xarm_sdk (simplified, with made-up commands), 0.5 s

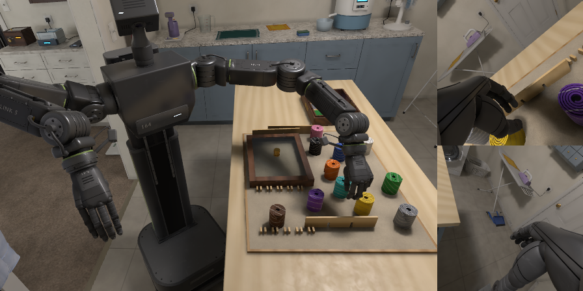R 503 -266 270, 0 0 -100, 100 0 0, 81, tips 13 -10 103, 18 89 104, 3 90 105, -11 90 102, -24 88 86. L 644 357 95, 0 0 -100, -88 47 0, 18, tips 12 -24 105, 20 -54 106, 5 -55 106, -8 -34 55, -18 -33 50. Base. Camera 975 -248 723, -71 39 -59, 52 85 -7
right.set_servo_cartesian([502.9, -265.8, 269.5, -179.9, 0.0, 90.0])
right.set_gripper_position(850)
right.move_thumb(12.5, -10.4, 103.3)
right.move_index(17.8, 89.0, 104.3)
right.move_middle(3.3, 89.6, 105.3)
right.move_ring(-10.5, 89.9, 102.2)
right.move_little(-23.7, 87.8, 85.8)
left.set_servo_cartesian([643.7, 356.7, 94.8, -180.0, -0.1, -118.3])
left.set_gripper_position(190)
left.move_thumb(12.1, -24.0, 104.6)
left.move_index(20.3, -54.5, 105.7)
left.move_middle(5.1, -54.8, 105.6)
left.move_ring(-8.3, -34.1, 55.4)
left.move_little(-18.1, -33.1, 50.2)
base.move(0.0, 0.0, 0.0)

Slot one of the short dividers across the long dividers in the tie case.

right.set_servo_cartesian([502.6, -265.8, 269.7, -179.9, 0.0, 90.0])
left.set_servo_cartesian([643.4, 356.8, 95.0, -180.0, -0.1, -118.2])
left.set_gripper_position(189)
left.move_thumb(12.2, -24.3, 104.6)
left.move_middle(5.0, -54.8, 105.5)
left.move_ring(-8.3, -34.1, 55.5)
left.move_little(-17.8, -32.7, 49.8)
base.move(1.7, 1.5, -5.8)
